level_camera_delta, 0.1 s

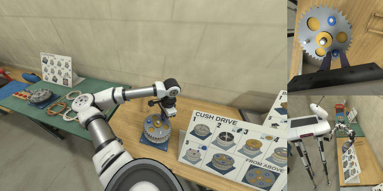R 119 479 325, 0 100 0, -32 0 95, 26. Base. Camera 1466, 0 68 73, 100 0 0

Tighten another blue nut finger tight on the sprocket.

R500500500500475500505 B500500500
